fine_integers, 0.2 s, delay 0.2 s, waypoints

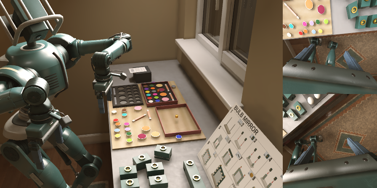R 321 -451 319, 0 0 -100, 0 -100 0, 110. L 349 -31 245, -1 0 -100, 3 -100 0, 98. Base. Camera 754 -1054 878, -20 86 -48, 98 21 -3
32133,-45143,31907,-31414,-2,-6,11000,34912,-3145,24475,-31408,-442,99,9754,0,0,0

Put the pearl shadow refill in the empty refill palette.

32145,-45117,31917,-31417,0,-3,11000,33626,2715,20475,-31257,-3793,1497,4155,36,-58,-9
